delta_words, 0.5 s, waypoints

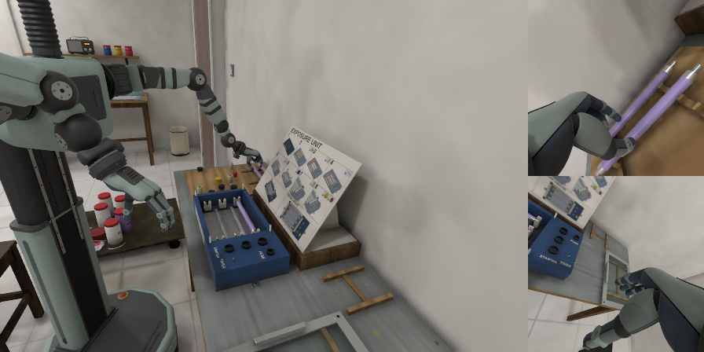R -223 317 465, 0 100 0, 99 0 -16, 81, tips 13 -8 104, 18 87 105, 3 87 105, -11 87 102. L -18 521 1246, 24 97 9, -90 26 -34, 19, tips 13 -18 104, 13 -61 106, 5 -36 62, -8 -34 55. Base. Camera 1376, 2 42 91, 100 -4 0

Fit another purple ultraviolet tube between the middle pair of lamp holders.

R right 0 tipaway 0t500500500i500500500m500501500r500500500 L up 1 near 2 tipaway 0 open 1t500500500i499500499m500500500r500500500 B500500500
